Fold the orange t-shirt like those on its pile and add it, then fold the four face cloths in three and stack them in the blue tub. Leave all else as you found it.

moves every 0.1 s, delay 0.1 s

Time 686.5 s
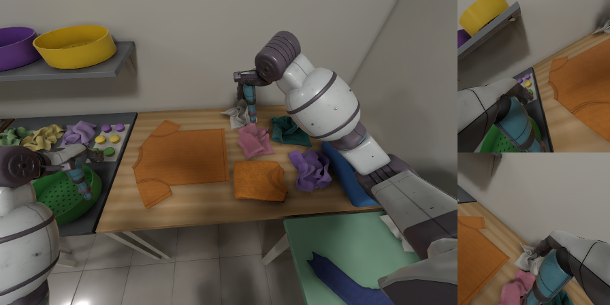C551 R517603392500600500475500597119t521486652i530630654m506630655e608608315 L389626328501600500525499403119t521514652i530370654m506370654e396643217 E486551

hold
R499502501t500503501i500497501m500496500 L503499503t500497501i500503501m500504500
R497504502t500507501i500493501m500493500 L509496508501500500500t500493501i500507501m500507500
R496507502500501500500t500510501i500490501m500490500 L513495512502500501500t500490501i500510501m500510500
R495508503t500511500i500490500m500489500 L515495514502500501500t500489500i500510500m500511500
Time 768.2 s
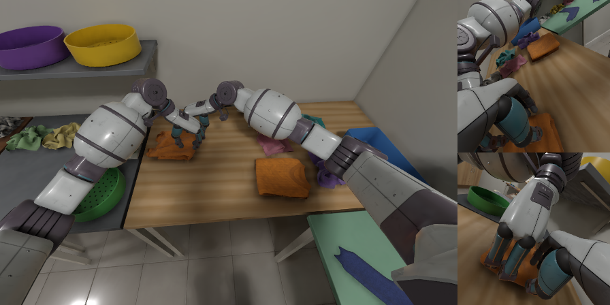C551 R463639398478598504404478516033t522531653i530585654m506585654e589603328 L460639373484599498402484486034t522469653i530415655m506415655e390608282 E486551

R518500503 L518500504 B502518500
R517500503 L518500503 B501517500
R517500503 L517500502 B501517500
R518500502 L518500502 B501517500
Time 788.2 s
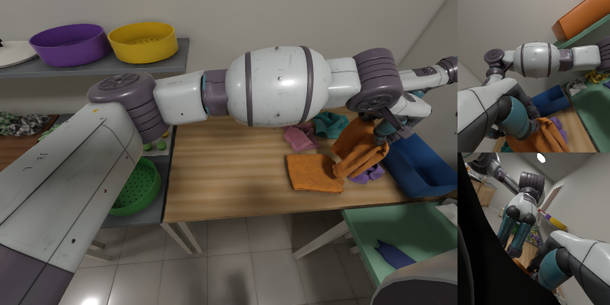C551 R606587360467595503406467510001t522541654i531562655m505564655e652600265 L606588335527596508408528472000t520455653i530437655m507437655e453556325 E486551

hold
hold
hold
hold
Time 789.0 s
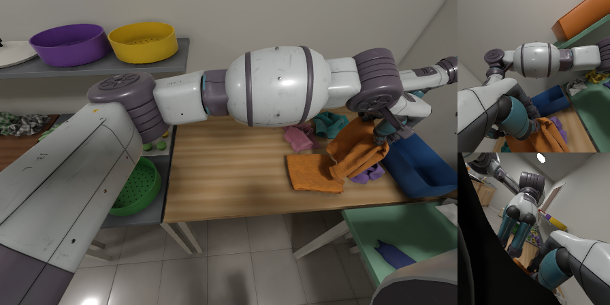C551 R606588360467595503406467510001t522541654i531562655m505564655e652600265 L606588335527596508408528472000t520455653i530437655m507437655e453556325 E486551

hold
hold
hold
hold
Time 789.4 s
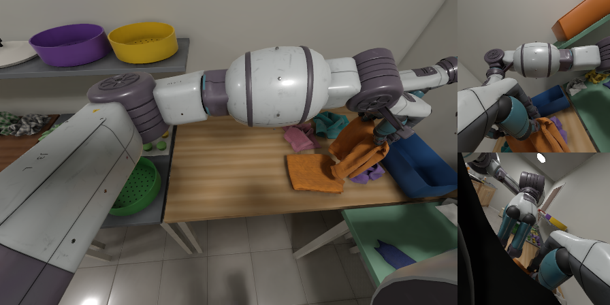C551 R606588360467594503406467510001t522541654i531562655m505564655e652600265 L606588335527596508408528472000t520455653i530437655m507437655e453556325 E486551

hold
hold
hold
hold
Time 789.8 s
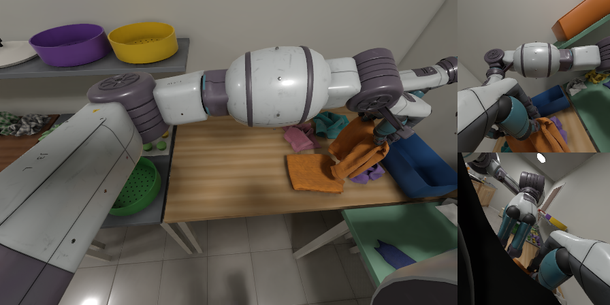C551 R606588360467594503406467510001t522541654i531562655m505564655e652600265 L606588335527596508408528472000t520455653i530437655m507437655e453556325 E486551

hold
hold
hold
hold
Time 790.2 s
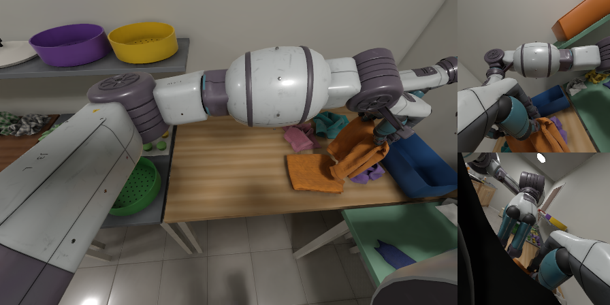C551 R606588360467594503406467510001t522541654i531562655m505564655e652600265 L606588335527596508408528472000t520455653i530437655m507437655e453556325 E486551

hold
hold
hold
hold
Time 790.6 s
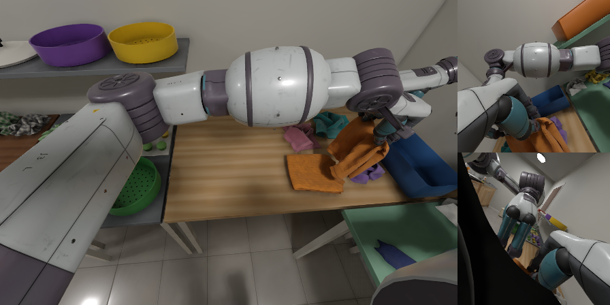C551 R606588360467595503406467510001t522541654i531562655m505564655e652600265 L606588335527596508408528472000t520455653i530437655m507437655e453556325 E486551

hold
hold
hold
hold
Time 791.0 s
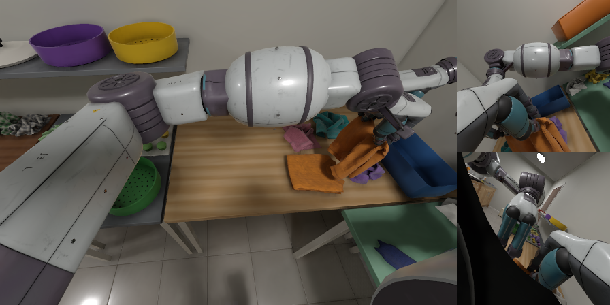C551 R606588360467595503406467510001t522541654i531562655m505564655e652600265 L606588335527596508408528472000t520455653i530437655m507437655e453556325 E486551

hold
hold
hold
hold
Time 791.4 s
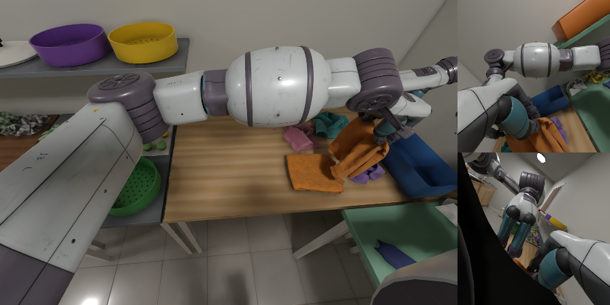C551 R606588360467595503406467510001t522541654i531562655m505564655e652600265 L606588335527596508408528472000t520455653i530437655m507437655e453556325 E486551

hold
hold
hold
hold
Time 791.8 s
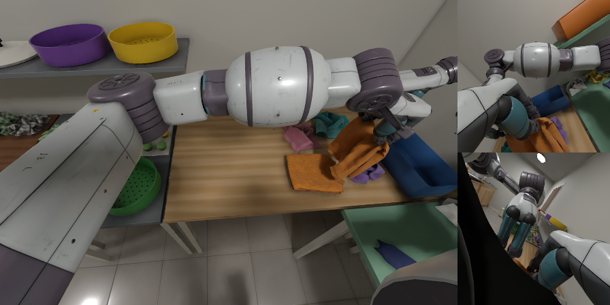C551 R606588360467595503406467510001t522541654i531562655m505564655e652600265 L606588335527596508408528472000t520455653i530437655m507437655e453556325 E486551

hold
hold
hold
hold
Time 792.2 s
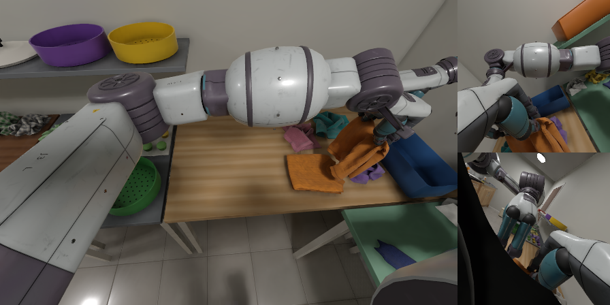C551 R606588360467594503406467510001t522541654i531562655m505564655e652600265 L606588335527596508408528472000t520455653i530437655m507437655e453556325 E486551

hold
hold
hold
hold
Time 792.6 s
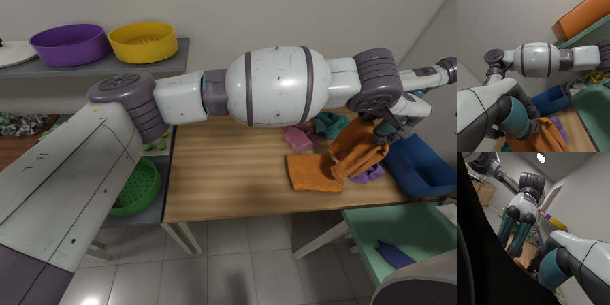C551 R606588360467594503406467510001t522541654i531562655m505564655e652600265 L606588335527596508408528472000t520455653i530437655m507437655e453556325 E486551

R500500500500502498500 Le499494501
R501500500499504497500 Le499489501
R501500500499505496500 L500500499e499485502
R501499499500505496500 Le499488501
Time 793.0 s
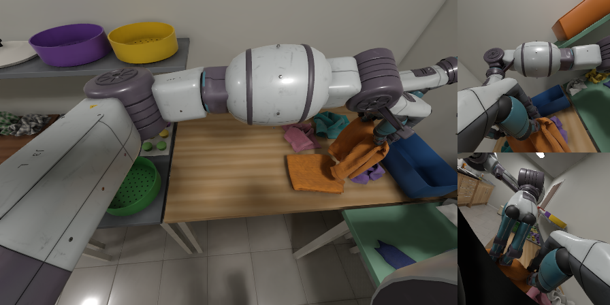C551 R606589360471596503405471514001t521541654i531562655m505564655e653600263 L606589334527596508408528472000t520455653i530437655m507437655e452552325 E486551

R502498497500505496500 L500500497
R502496496500506496500 L501499497501500499500
R502497496500506495500 L502501495
R503497496500507494500 L503500494
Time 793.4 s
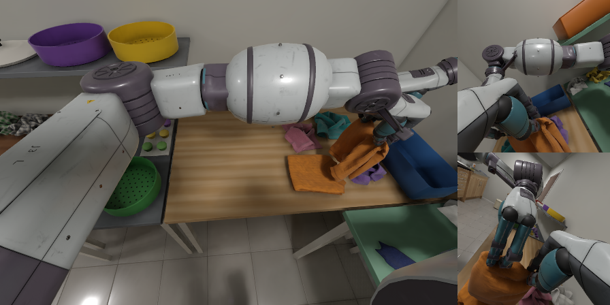C552 R606590360477597504405476522001t521541654i531562655m505564655e654599260 L606590334528596508409529472000t520455653i530437655m507437655e453551324 E486551

R501496494501498502500 L500496495 B500500500
B500500500
R502496495501497503500
hold
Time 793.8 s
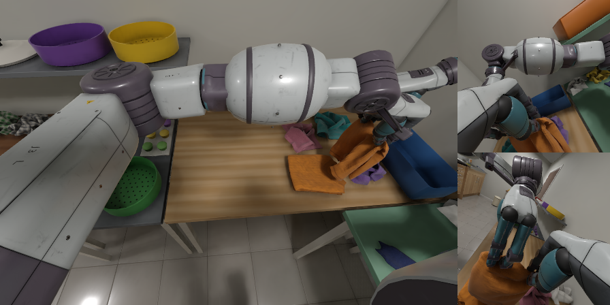C551 R606589360476597504405476521001t521541654i531562655m505564655e655599261 L606589335528596508409529472000t520455653i530437655m507437655e453551325 E486551

hold
L504502499
hold
hold
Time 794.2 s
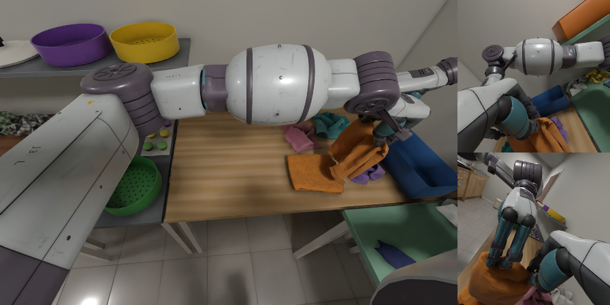C551 R606589360475597504405475520001t521541654i531562655m505564655e655600262 L606589335528596509409529472000t520455653i530437655m507437655e454552325 E486551

hold
hold
hold
hold
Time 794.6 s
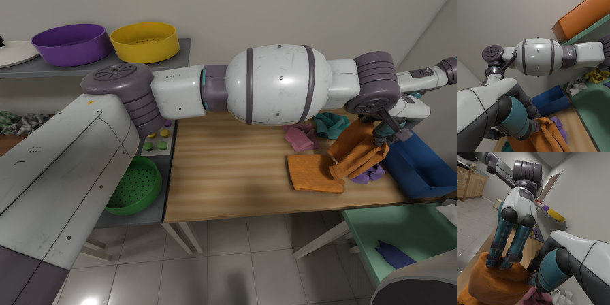C551 R606589360475597504405475520001t521541654i531562655m505564655e655600262 L606589335528596509409529472000t520455653i530437655m507437655e453552326 E486551

hold
hold
hold
hold
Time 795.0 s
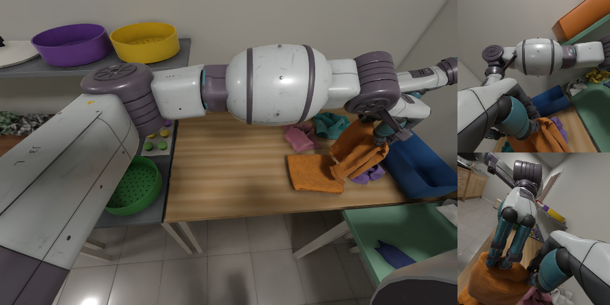C551 R606589360475597504405475520001t521541654i531562655m505564655e655600262 L606589335528596509409529472000t520455653i530437655m507437655e453552326 E486551

hold
hold
hold
hold
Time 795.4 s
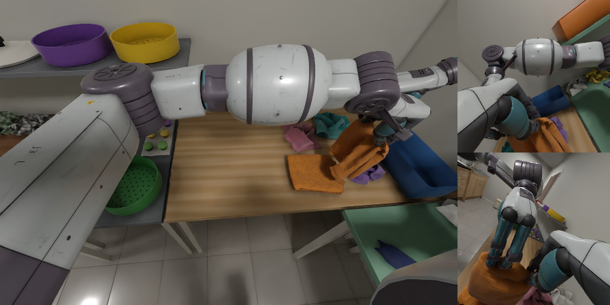C551 R606589360475597504405475520001t521541654i531562655m505564655e655600262 L606589335528596509409529472000t520455653i530437655m507437655e453552326 E486551

hold
hold
hold
hold
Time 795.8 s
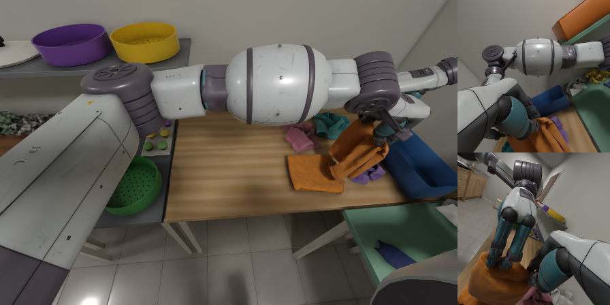C551 R606589360475597504405475520001t521541654i531562655m505564655e655600262 L606589335528596509409529472000t520455653i530437655m507437655e453552326 E486551

hold
R501502501500500501500 L499502500
R498502500501499502500 L496503500
R495503499501498502500 L494504499
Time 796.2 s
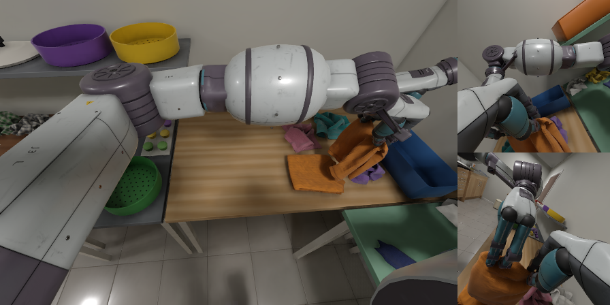C551 R605589360474596505406474520001t521541654i531562655m505564655e653601262 L605590335528596509409529472000t520455653i530437655m507437655e451552325 E486551

R492502499501498502500 L492503498
R490503499501498503500 L489503498
R490504499501497503500 L489505498
R493506499500497503500 L491508499
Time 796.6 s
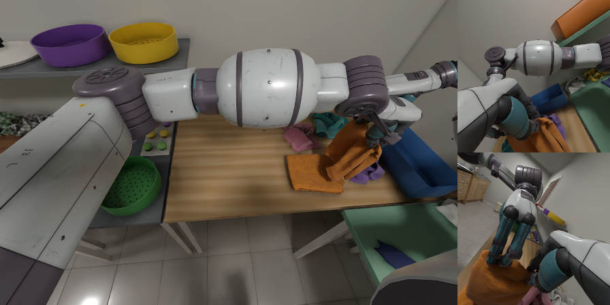C551 R601591360470595505406470516001t521541654i531562655m505564655e652603262 L601591334528596509409529472000t520455653i530437655m507437655e447554325 E486551

R495508500500497502500 L493510499
R495512500 L495512499
R494514500501498501500 L495514500
R495516500500498500500 L495516500e495507499
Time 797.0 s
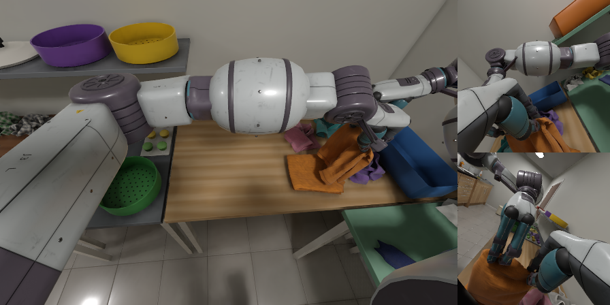C551 R599595359468595504406468513001t521541654i531562655m505564655e649606262 L598596334528596509409529472000t520455653i530437655m507437655e444557324 E486551

R496517500500498499500 L495517500
R496518500500498498500 L496518500
R496518500500498497500 L497518500
R495516500500499497500 L496516500
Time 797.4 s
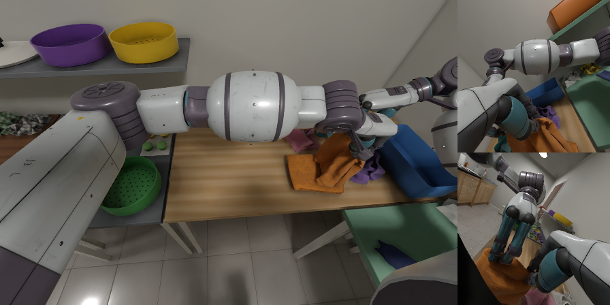C551 R597602359470595503405470510001t522541654i531562655m505564655e649608261 L596603333528596509409529472000t520455653i530437655m507437655e443561323 E486551

R495514500500499496500 L495514500
R494512500499499496500 L494513500
R493509500499500496500t504540483 L494511500
R494508501500500497500 L494509500
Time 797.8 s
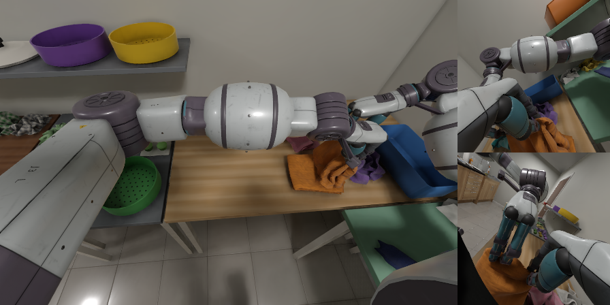C551 R595608359475597502404475509001t522541654i531562655m505564655e649608260 L594609334528596509409529472000t520455653i530437655m507437655e440565322 E486551

R494507500500500498500 L494507499
R495506500500500498500 L495506499
R495504500500500498500 L496505500
R497502500 Le498498500
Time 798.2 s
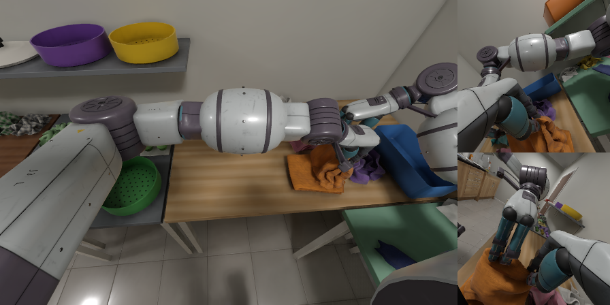C551 R593610359479598502403478509001t522541654i531562655m505564655e649608261 L592612333528596509409529472000t520455653i530437655m507437655e438567322 E486551

hold
hold
hold
hold
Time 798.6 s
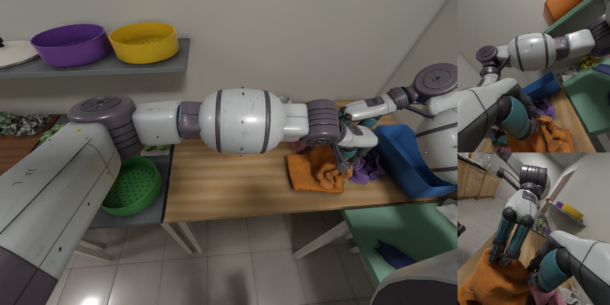C551 R592611359479598502403479509001t522541654i531562655m505564655e648608261 L592612334528596509409529472000t520455653i530437655m507437655e438566322 E486551

hold
R497497501500500499500 L496497500
R494494501500500498500 L494494500
R491491501500500497500 L491491501
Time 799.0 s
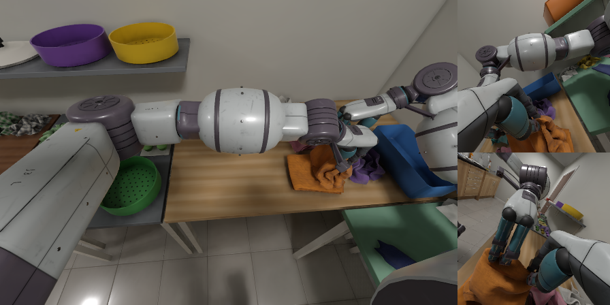C551 R591610360480598502403480510001t522541654i531562655m505564655e649607261 L591611334528596509409529472000t520455653i530437655m507437655e437566322 E486551

R490490501500500497500 L490489501
R489487501500501497500 L489486500
R488484501499500497500 L489484500
R489481501499500496500 L489481501
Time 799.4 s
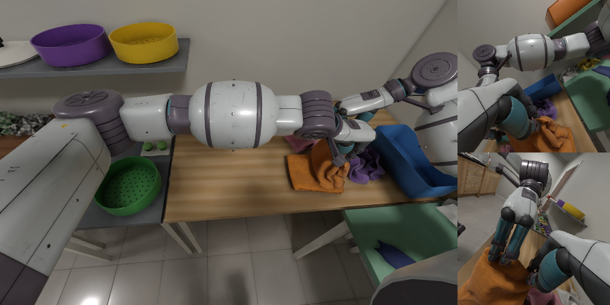C551 R587604360485599502402484510001t522541654i531562655m505564655e650603265 L586605334528596509409529472000t520455653i530437655m507437655e432562322 E486551

R490479501500500496500 L490479500
R491477500500500497500 L492477500e491483501
R493476500500500498500 L493477500e493482501
R494477500500500498500 L495477500e494484501
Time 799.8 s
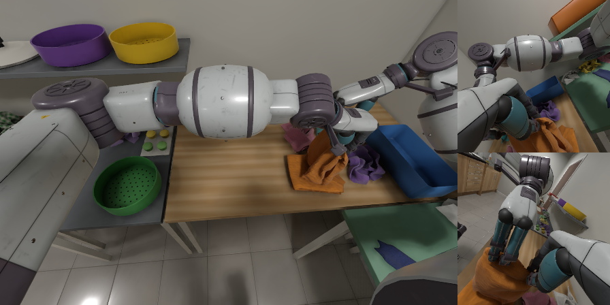C551 R583595360490599501401490510001t522541654i531562655m505564655e653597271 L582596334528596509409529472000t520455653i530437655m507437655e429556323 E486551

R495479501 L497479500e496485502
R497482501500500499500 L498481500e497486502
R499484500499500499500 L498484500e498489501
R499486500 L499486500500500499500e498491500
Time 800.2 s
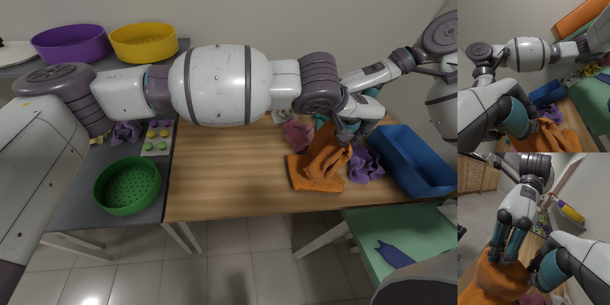C551 R582587360492600501401492510001t522541654i531562655m505564655e654591275 L581588334528596509409529472000t520455653i530437655m507437655e427550323 E486551

R499489500 L500489499
R500494500500500499500 L500494499
hold
R500500500500500500500
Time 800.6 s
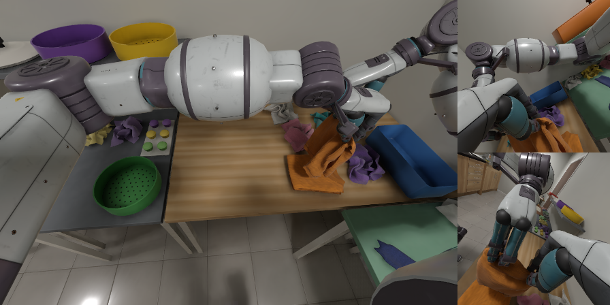C551 R582584360493600501401493511001t522541654i531562655m505564655e655589276 L581585334528595509409530472000t520455653i530437655m507437655e427548323 E486551

hold
hold
hold
R500500501
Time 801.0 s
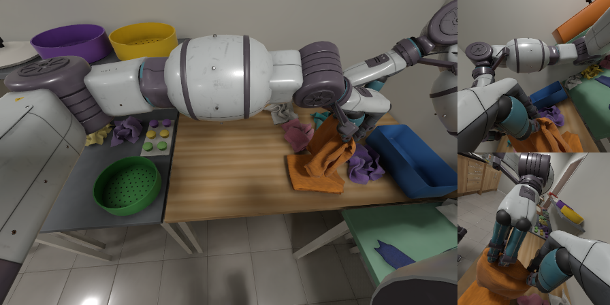C551 R581584360492600501401492511001t522541654i531562655m505564655e655589276 L581585334528595509409530472000t520455653i530437655m507437655e427548323 E486551

R499500502 L499500501
R498500503 L498500503 B500501498
R497500503500499500500 L498500504500499500500 B500502495
R496500504500498500500 L497499504500498500500 B499503493
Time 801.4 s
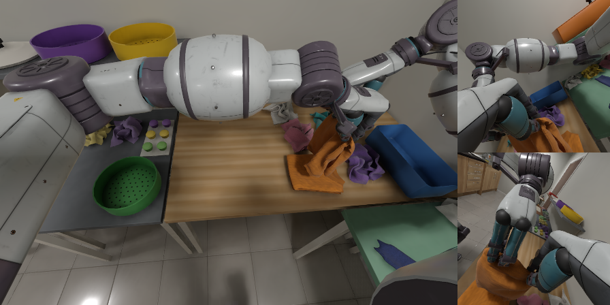C551 R581584361492600501401492510001t521541654i531562655m505564655e654589277 L581585335528595509409530471000t520455653i530437655m507437655e427548323 E486551

R495499506 L496499505500498500500 B499504492
R493499507500498500500 L495500507500498500500 B499505491
R491500509500497500500 L493500509500498500500 B499506489
R490501510500497500500 L492500510500497500500 B498506487
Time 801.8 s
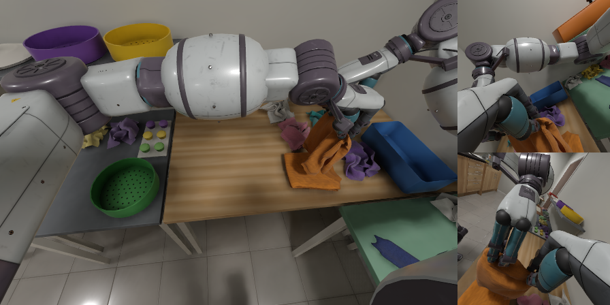C551 R578584364492600500401492507001t522541654i531562655m505564655e653588281 L579585338528596510410530469000t520455653i530437655m507437655e425548323 E486551

R490500511501497500500 L492500510500497500500 B498507485
R489499511501497500500 L492500510500497500500 B498508484
R488499512500497500500 L491499511500496500500 B498509482
R486500513500496500500 L489500513500496500500 B498509481
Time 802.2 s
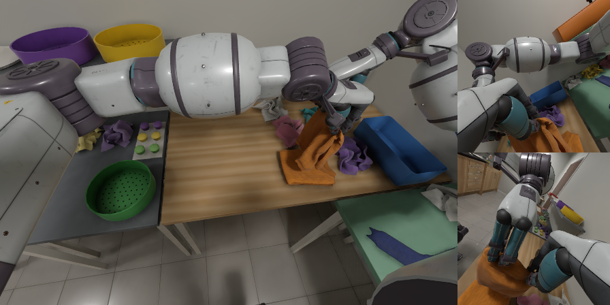C551 R573584369492600500400492502001t522541654i531562655m505564655e649587288 L575585343527596511411530464000t520455653i530437655m507437655e422549322 E486551

R485500514500496500500 L488500514500496500500 B498510480
R484500515500496500500 L488500515500496500500e491497498 B498510479
R483500515501496500500 L488500515500496500500 B497510478
R483500515501495500500 L487500515500495500500 B497511477
